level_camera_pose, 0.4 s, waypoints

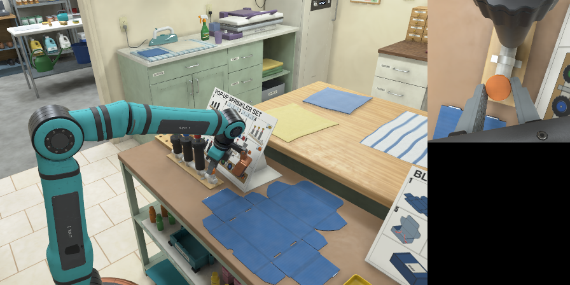R -39 722 1076, -33 93 17, 46 0 89, 31. Base. Camera 793, -2 49 87, 100 4 0
R490681519467593517546500589031 B500500500

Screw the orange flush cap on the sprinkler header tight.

R490681519472593523564500577018
